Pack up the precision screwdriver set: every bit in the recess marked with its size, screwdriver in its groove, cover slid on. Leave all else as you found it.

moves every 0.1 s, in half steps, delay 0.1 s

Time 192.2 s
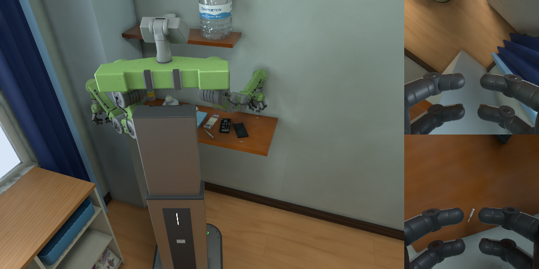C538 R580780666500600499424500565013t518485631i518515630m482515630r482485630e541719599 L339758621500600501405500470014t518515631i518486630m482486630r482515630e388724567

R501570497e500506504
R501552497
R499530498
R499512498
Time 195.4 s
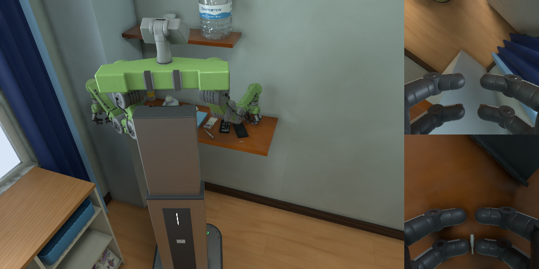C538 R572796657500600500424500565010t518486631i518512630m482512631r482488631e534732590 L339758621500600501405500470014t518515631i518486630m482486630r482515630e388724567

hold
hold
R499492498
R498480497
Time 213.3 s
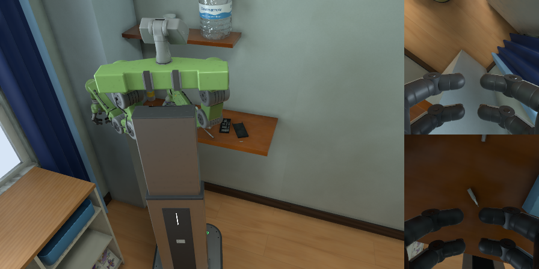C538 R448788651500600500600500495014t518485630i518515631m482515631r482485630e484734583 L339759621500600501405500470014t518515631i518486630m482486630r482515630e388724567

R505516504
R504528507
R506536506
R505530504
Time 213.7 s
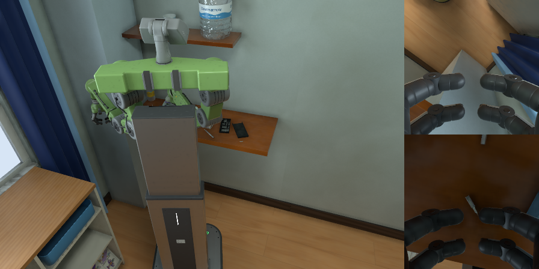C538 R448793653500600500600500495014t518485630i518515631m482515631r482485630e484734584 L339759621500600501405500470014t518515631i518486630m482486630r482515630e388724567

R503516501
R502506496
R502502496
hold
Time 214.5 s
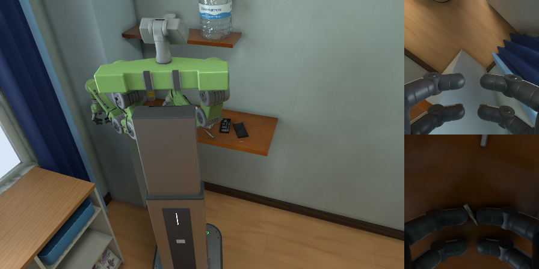C538 R449797654500600500600501495006t518490630i518512630m482512630r482488630e484735585 L339759621500600501405500470014t518515631i518486630m482486630r482515630e388724568

Rt500503500i500496500m500496500r500505500
Rt500503501i500496501m500496501
Rt500503501i500496501m500496501r500504501
Rt500499499i500499499m500499499r500501499
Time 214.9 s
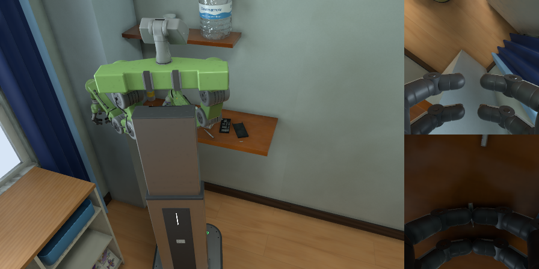C538 R449796654499600500600501495000t518493631i518508631m482507631r482493630e484735585 L339759621500600501405500470014t518515631i518486630m482486630r482515630e388724568

Rt500501498i500496497m500497497r500504497
Rm500496497
Rt500503499i500495498r500505498
Rt500504498i500495497m500495497r500505497
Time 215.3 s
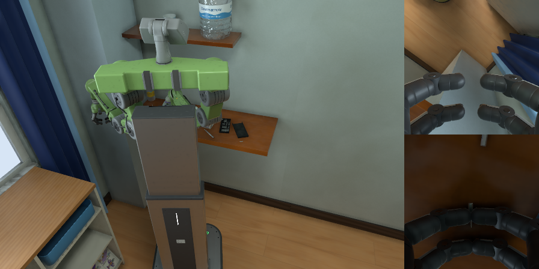C538 R449797653499600500600501495000t518493630i518507630m482507630r482494630e484735585 L339759621500600501405500470014t518515631i518486630m482486630r482515630e388724568

Ri500494497m500494497r500506497
Rt500505497i500493496m500493496r500507496
Ri500492496
R502498496500502500500
R503482498500510500500
R506464498502524499500
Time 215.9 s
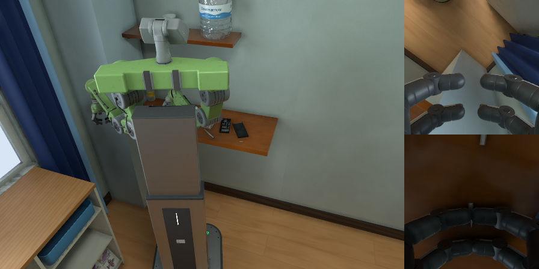C538 R449796653500600500600500493000t518493630i518507630m482506629r482495629e484735584 L339759621500600501405500470014t518515631i518486630m482486630r482515630e388724568

R527448502504552500500
R550442504508576502500
R573460506511588502500
R586482508509590503500
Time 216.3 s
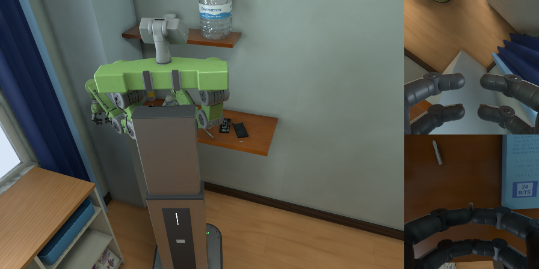C538 R456785655500600506587503451000t518493630i518507630m482506629r482495629e487736582 L339759621500600501405500470014t518515631i518486630m482486630r482515630e388724567

R592496510508590505500
R593500511509590506500
R592500510510590508500
R591500508511588510500
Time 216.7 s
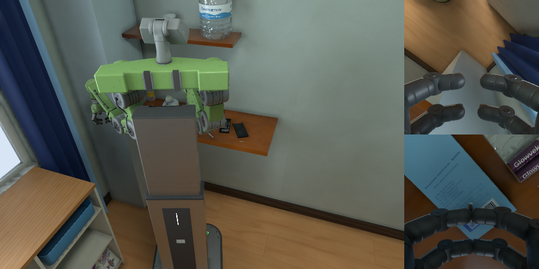C538 R476784657501599512535511407000t518493630i518507630m482506629r482495629e495740578 L339759621500600501405500470014t518515631i518486630m482486630r482515630e388724568

R589500509511588510500
R592500510510588512500
R592498510511588514500
R592500510513588516500
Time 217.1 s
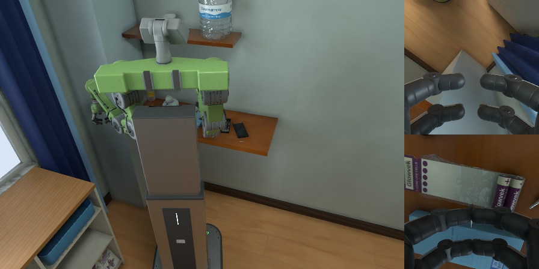C538 R496784660502598519468519407000t518493630i518507630m482506629r482495629e502743574 L339759621500600501405500470014t518515631i518486630m482486630r482515630e388724568

R592500510514588517500
R592500510512588518500
R590498511513586520500
R590500511514586522500
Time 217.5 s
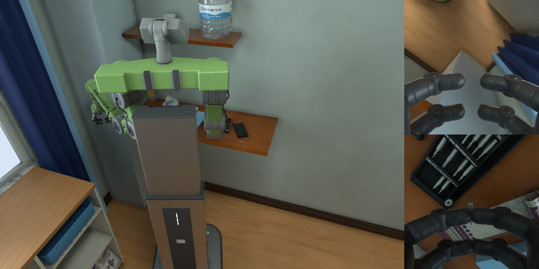C538 R516785663504596526415517450000t518493630i518507630m482506629r482495629e508745572 L339759621500600501405500470014t518515631i518486630m482486630r482515630e388724568

R586506508512582523500
R578512507512576523500
R551520505510554515500
R522522500505530508500
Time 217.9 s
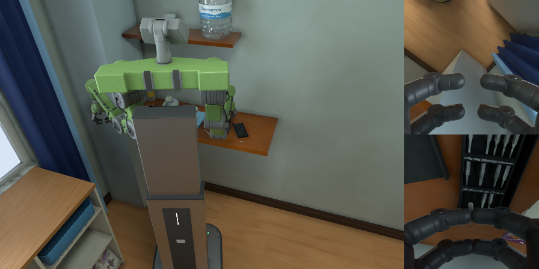C538 R534787665505594533400502507000t518493630i518507630m482506629r482495629e513746572 L339758621500600501405500470014t518515631i518486630m482486630r482515630e388724568

R506514498502512503500
hold
R501500497502500499500
hold
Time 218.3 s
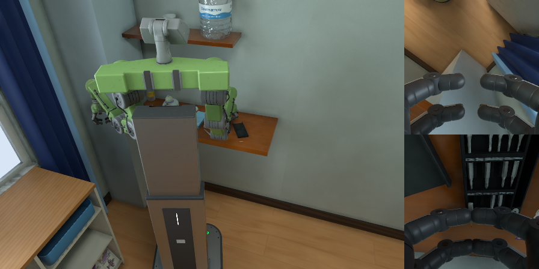C538 R535789666505594533401500516000t518493630i518507630m482506629r482495629e514746571 L339758621500600501405500470014t518515631i518486630m482486630r482515630e388724568

hold
R499504498
R499510498
R499508498
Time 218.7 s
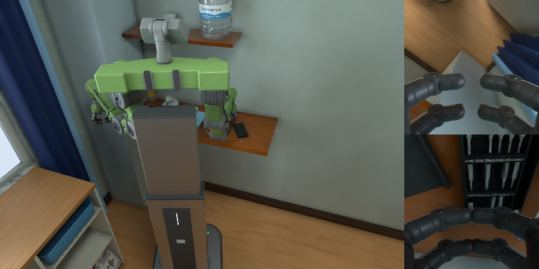C538 R535790665505594534401500516000t518493630i518507630m482506629r482495629e514747571 L339758621500600501405500470014t518515631i518486630m482486630r482515630e388724568

R501504497
R500502496
R500500493t500504498i500494496m500495497r500505497
Rt500501499i500498499m500498499r500502499
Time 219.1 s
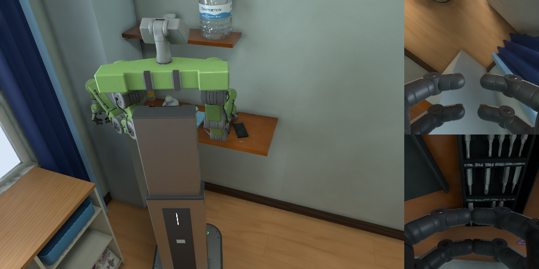C538 R535792665505594534401500516000t518493630i518507630m482506629r482495629e513747570 L339759621500600501405500470014t518515631i518486630m482486630r482515630e388724568

Rt500499500i500501500m500501500r500499500
Rt500498500
Rt500498500i500502500m500502500r500498500
Rt500497500i500504500m500503500r500496500
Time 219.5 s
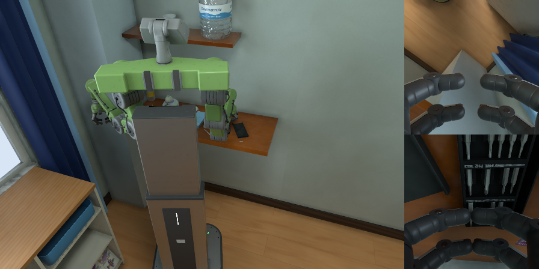C538 R535791665505594534401500516000t518492630i518508630m482508630r482493630e513747570 L339758621500600501405500470014t518515631i518486630m482486630r482515630e388724568

Rt500497500i500504500m500503500r500496500
hold
Rm500502501r500498501
hold
hold
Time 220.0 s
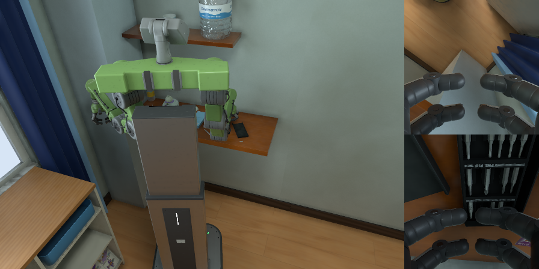C538 R535791665505594534401500516008t518488630i518512630m482511630r482489630e513747570 L339758621500600501405500470014t518515631i518486630m482486630r482515630e388724568

R504480495498500501500
R510460486497502502500
R529446464492506503500
R552442440486508504500
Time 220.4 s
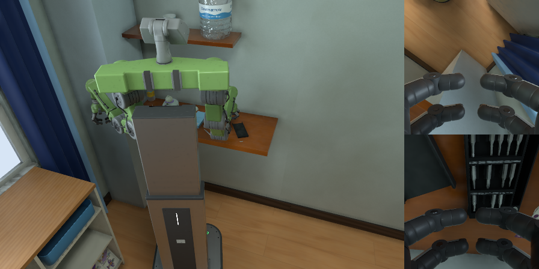C538 R537786663505595532401499517008t518488630i518512630m482512631r482489631e514746570 L339759621500600501405500470014t518515631i518486630m482486630r482515630e388724568

R564446425484508505500
R569454422484508505500
R569460422484510505500
R565460424484510505500
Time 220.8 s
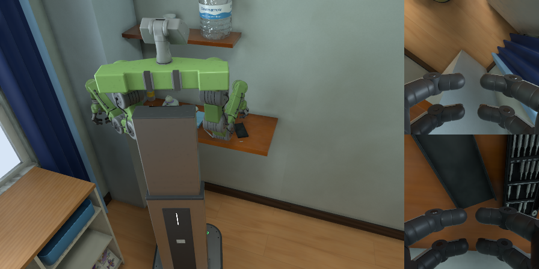C538 R551775647503597522403498524008t518488630i518512630m482512631r482489631e518745569 L339758621500600501405500470014t518515631i518486630m482486630r482515630e388724568

R562462427485508503500
R562464429485508503500
R558464432485508503500
R556466435485508503500
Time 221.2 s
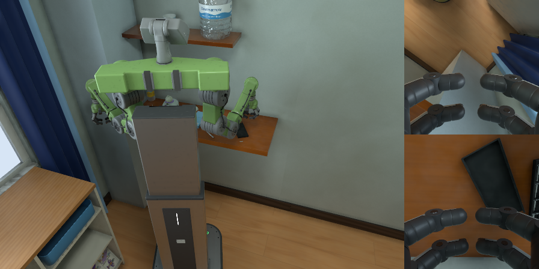C538 R564766631502599513405498530008t518488630i518512630m482512631r482489631e523740567 L339758621500600501405500470014t518515631i518486630m482486630r482515630e388724568

R553468438487508501500
R549470440489508502500
R545472445489506502500
R541474452488506500500
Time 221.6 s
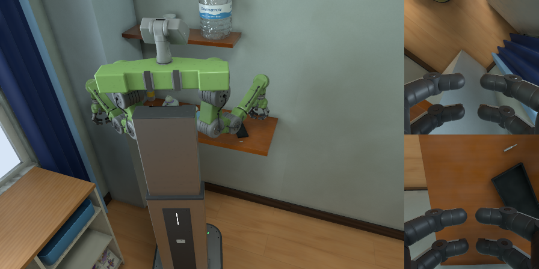C538 R575759618500600504407498536008t518488630i518512630m482512631r482489631e526729564 L339758621500600501405500470014t518515631i518486630m482486630r482515630e388724568

R529480464
R516488477
R508494490
hold
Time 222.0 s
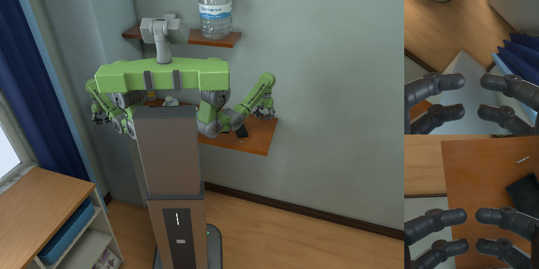C538 R581756611500600500407500538008t518488630i518512630m482512631r482489631e528722562 L339758621500600501405500470014t518515631i518486630m482486630r482515630e387724568

hold
Re495470496
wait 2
B500500499
B500500491
B500500475
